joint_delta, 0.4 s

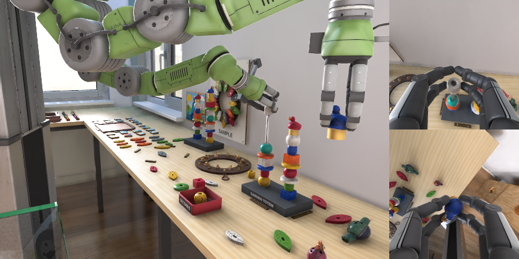R joints 26 43 52 16 121 146 -144, 602 -451 1108, 0 0 -100, -51 -86 0, 17, tips 19 -15 144, 18 18 145, -18 12 144, -18 -17 145. L joints -36 4 60 44 100 93 -56, 666 18 1070, 76 41 -50, 47 -88 0, 0, tips 18 7 144, 18 -7 143, -18 -20 147, -18 19 147. Torso joints 763. Base. Camera 325 -881 1191, 10 97 -22, 99 -11 1

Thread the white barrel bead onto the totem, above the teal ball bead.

R500500501500500501500485t500506498i500484494m500493497r501514494 L501499483500503485521500t500499500i500501500m500515494r500485494 B500500500
